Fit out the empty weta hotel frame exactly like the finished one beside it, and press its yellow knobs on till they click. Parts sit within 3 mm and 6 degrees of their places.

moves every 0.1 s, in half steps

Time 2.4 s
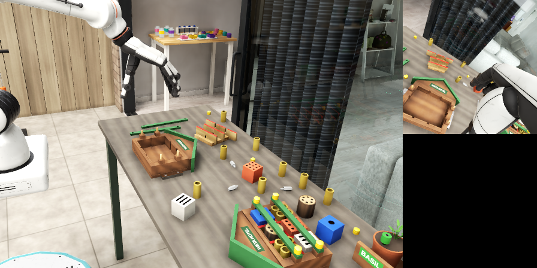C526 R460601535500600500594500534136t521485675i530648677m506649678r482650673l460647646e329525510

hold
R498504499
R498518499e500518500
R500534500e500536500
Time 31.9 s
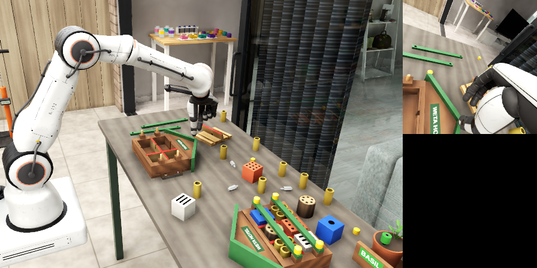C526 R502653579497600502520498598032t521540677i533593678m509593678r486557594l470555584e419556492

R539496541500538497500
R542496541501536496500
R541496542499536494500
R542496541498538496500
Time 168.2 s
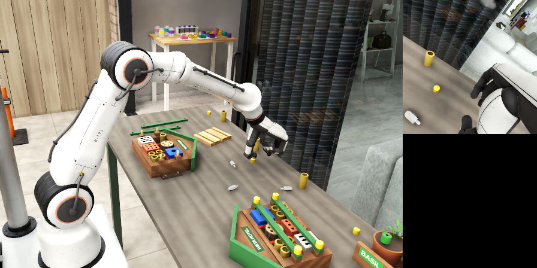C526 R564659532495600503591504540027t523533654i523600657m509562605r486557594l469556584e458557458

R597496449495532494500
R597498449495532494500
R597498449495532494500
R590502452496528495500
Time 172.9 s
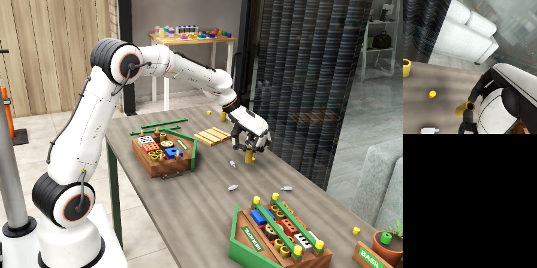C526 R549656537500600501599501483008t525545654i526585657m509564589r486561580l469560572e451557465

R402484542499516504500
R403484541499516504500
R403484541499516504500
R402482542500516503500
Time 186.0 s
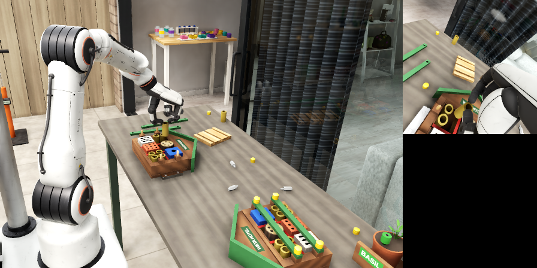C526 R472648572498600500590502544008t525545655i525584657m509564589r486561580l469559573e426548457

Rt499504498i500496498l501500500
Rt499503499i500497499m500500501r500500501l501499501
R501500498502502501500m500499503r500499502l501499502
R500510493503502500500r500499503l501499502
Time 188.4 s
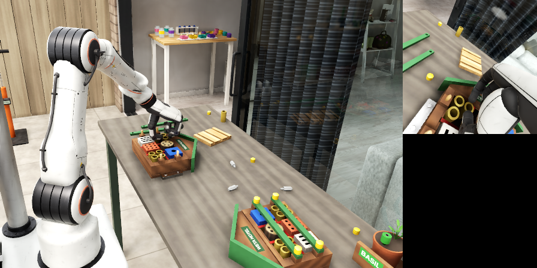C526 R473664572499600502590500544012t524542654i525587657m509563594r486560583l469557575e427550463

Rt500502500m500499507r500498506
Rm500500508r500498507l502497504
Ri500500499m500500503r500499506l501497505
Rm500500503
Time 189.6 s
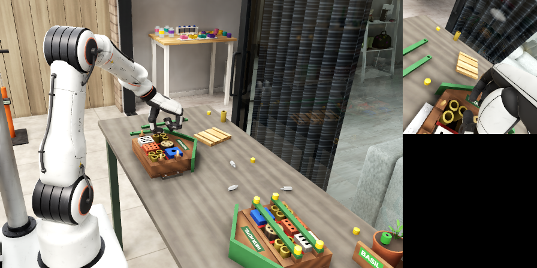C526 R473655572499600502590500544011t524544654i525590656m509562605r486557594l469556585e426549459

R500468497
R500484500
R501494498
R500498497
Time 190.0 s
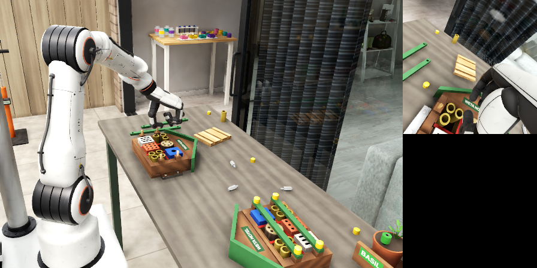C526 R473651572499600502590500544011t524544654i525590656m509562605r486557594l469556585e426549458

hold
hold
B500504500
B499511500
B499519500
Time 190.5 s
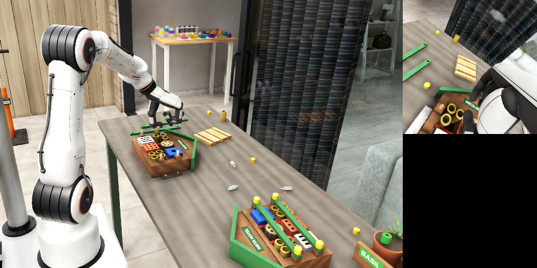C526 R472651574499600502590500544011t524544654i525590656m509562605r486557594l469556585e425549460

B499526500
B498533500
B498540500
B497546500
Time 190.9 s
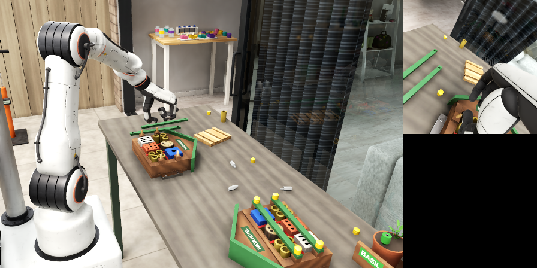C526 R465651586499600502590500544011t524544654i525590656m509562605r486557594l469556585e418549472

B497552500
B497557500
B497562500
B497565500
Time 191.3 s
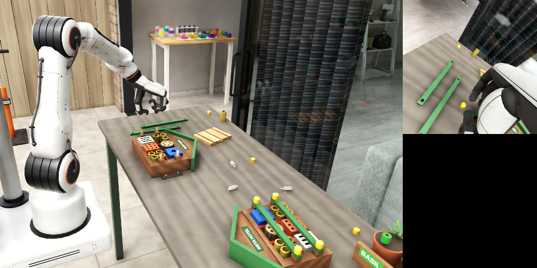C526 R453651607499600502590500544011t524544654i525590656m509562605r486557594l469556585e406549493

B496567500
B496570500
B496572500
B496572500
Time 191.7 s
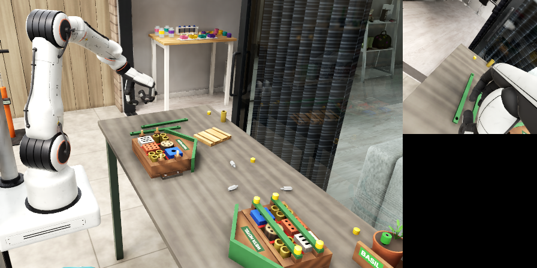C526 R438651634499600502590500544011t524544654i525590656m509562605r486557594l469556585e391549519

B496571500
B496569500
B496567500
B497565500
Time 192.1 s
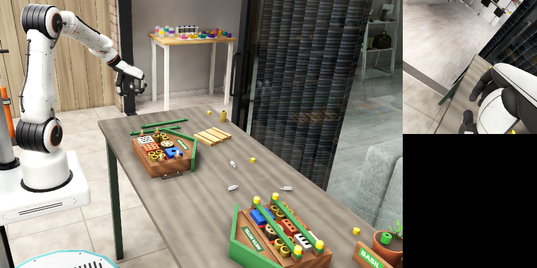C526 R423651660499600502590500544011t524544654i525590656m509562605r486557594l469556585e376549546

B497561500
B497557500
B497551500
B498546500
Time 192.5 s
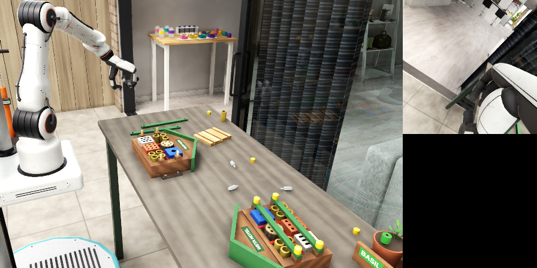C526 R410651682499600502590500544011t524544654i525590656m509562605r486557594l469556585e364549567

B498539500
B498532500
B498525500
B499518500
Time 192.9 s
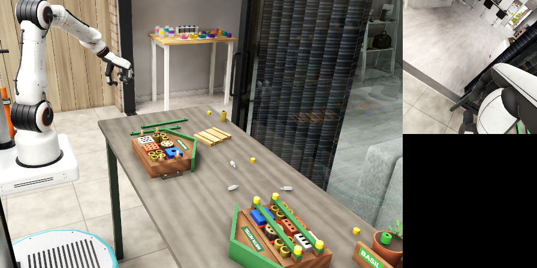C526 R403651695499600502590500544011t524544654i525590656m509562605r486557594l469556585e356549580

B500510500
hold
hold
hold
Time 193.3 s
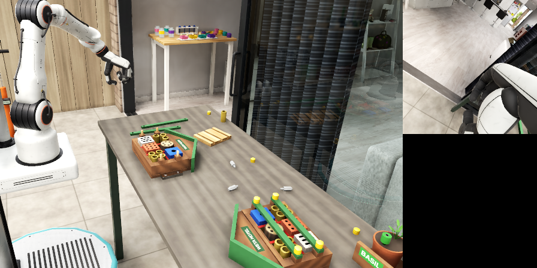C526 R402651697499600502590500544011t524544654i525590656m509562605r486557594l469556585e355549582

hold
R523500492t500498500i500502500
R550500482t499493500i499506500
R578500471500502500500
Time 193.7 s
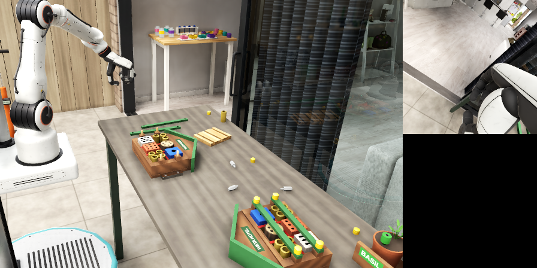C526 R407651695499600502590500544014t524542654i524592656m509562605r486557594l469556585e356549582

R595502465t500496500
R603504464500502500500
R604504462
R604502462500504497500
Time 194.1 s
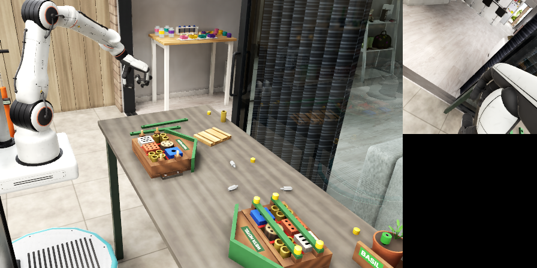C526 R429652688498600501590501543020t524537654i524596656m509562605r486557594l469556585e362549582

R604502462
R606504464500504497500
R607504462
R604504462
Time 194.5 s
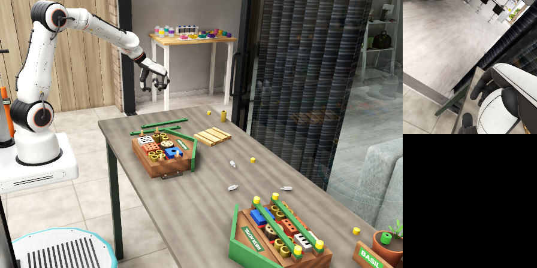C526 R452654681498600501591501541020t524538654i524596656m509562605r486557594l469556585e369551584

R604502462501504498500
R607502462
R607504462500504497500
R604504462
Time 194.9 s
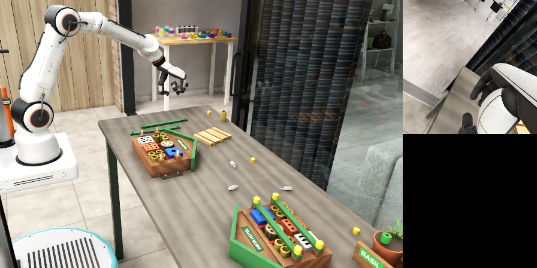C526 R475655674498600501592502539020t524538654i524596656m509562605r486557594l469556585e379555586

R604504462501502496500
R604502462501504496500
R602502463
R603504464
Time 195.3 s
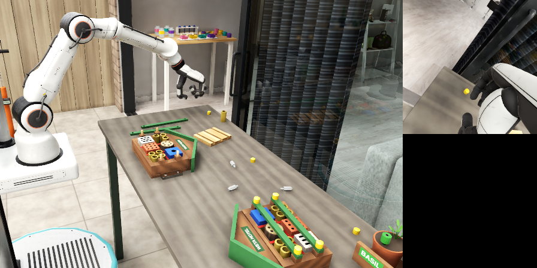C526 R498656666499600500593501537020t524538654i524596656m509562605r486557594l469556585e391561589

R604504462500504497500
R604504462
R603504464
R602506466501502498500
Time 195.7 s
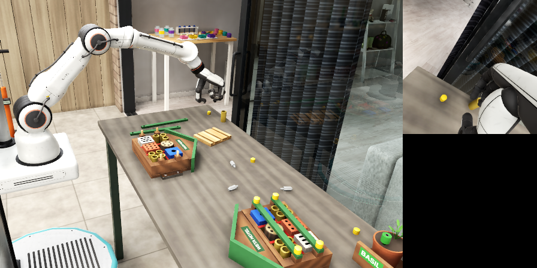C526 R521657659499600500593501536020t524538654i524596656m509562605r486557594l469556585e405572590

R592510469
R564518477501502496500
R534522488
R512514497
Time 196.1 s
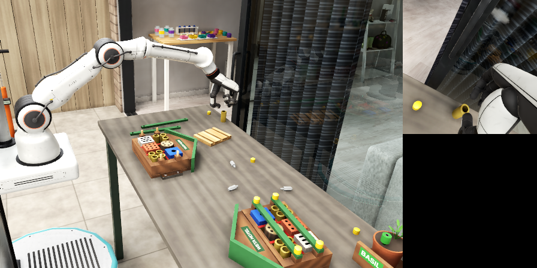C526 R536661654499600500594501535020t524538654i524596656m509562605r486557594l469556585e415584591

hold
hold
hold
hold
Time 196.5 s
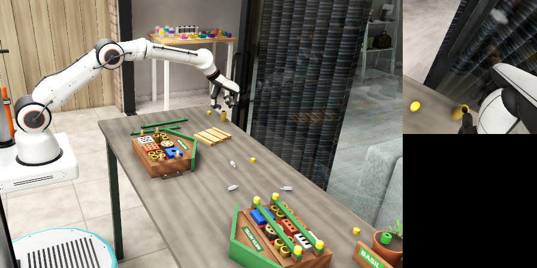C526 R536662654500600500594500535020t524538654i524596656m509562605r486557594l469556585e415584591

hold
R497498500
hold
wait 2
R497508498
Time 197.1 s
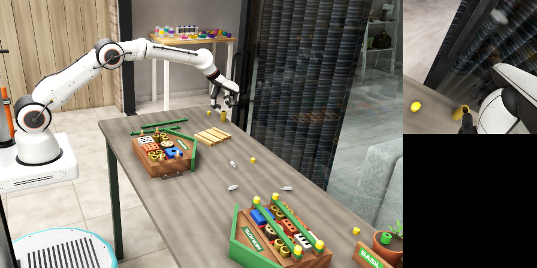C526 R536662654500600500594500535020t524538654i524596656m509562605r486557594l469556585e415584591

R498516496
R500520497
R498516499
R497508498
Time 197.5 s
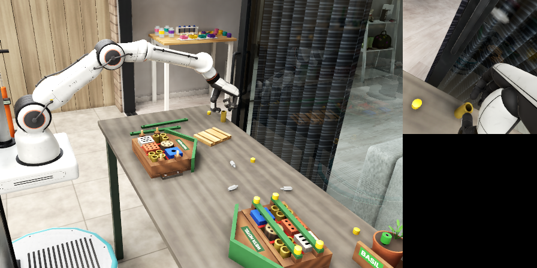C526 R536666654500600500594500535020t524538654i524596656m509562605r486557594l469556585e416584591

hold
hold
hold
Rt500506500i500497500
Rt501508500i501495500
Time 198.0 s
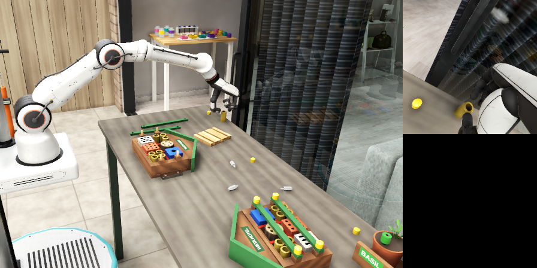C526 R536666654500600500594500535019t524539654i524595656m509562605r486557594l469556585e416584591

Rt500506500
Rt500502500i500495500
Ri500495500
R498498499i500495500
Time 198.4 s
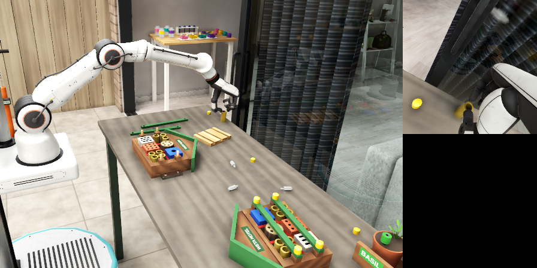C526 R536666654500600500594500535010t524545654i525589657m509562605r486557594l469556585e416584591

Rt500502500i501495500
Rt500503500i501495500
Rt500504500i501495500
Rt500500499i500499499
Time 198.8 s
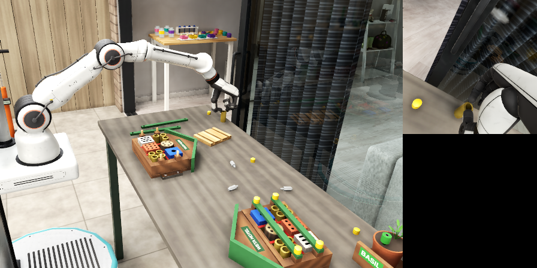C526 R536666654500600500594500535007t524545655i526585657m509562605r486557594l469556585e416584591

Rt500503498i500497498m500500498r500500498l501500498
Rt501505497i501495496m500499495r500500496l501500496
Rt501506498i501494497r500500496
Rt500507498i501493497m500500495r500500496l501501496
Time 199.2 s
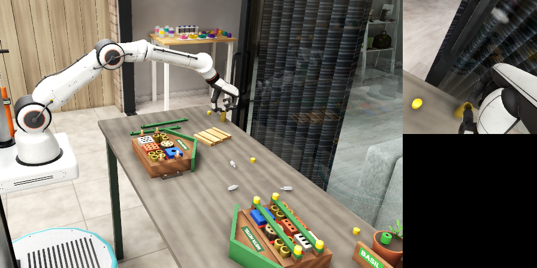C526 R536666654500600500594500535006t525545654i526585656m509561602r486557591l470556582e416584591

Rm500500495r499500496l501501496
Rr499500496
Rt500507497m500500496r500501496l500501497
R498496496m500500496r500501496l500501497
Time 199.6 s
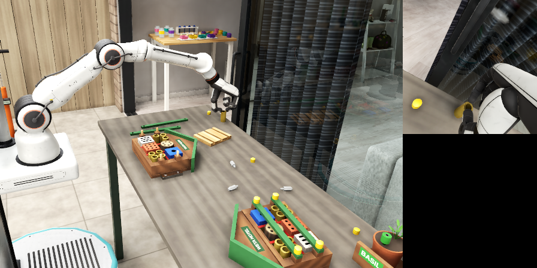C526 R536666654500600500594500535006t525546655i525585657m509561596r486557585l470557577e416584591

R489482487
R476468472500502500500m500501496r500501497l500501497
R456464448502508501500
R440470429500514503500r499502498l500501498
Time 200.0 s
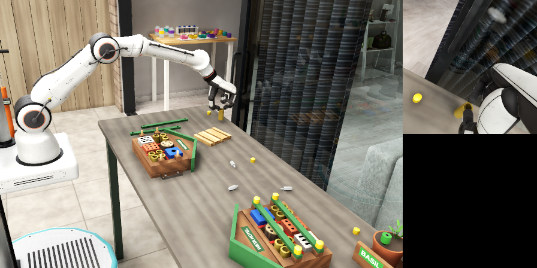C526 R531661648500600500595500532007t525546655i525585657m509562591r486558581l469559573e410576587

R431474418499518502500m500502498r499502498
R428474415499520502500
R428476415499520502500
R429476414498520503500
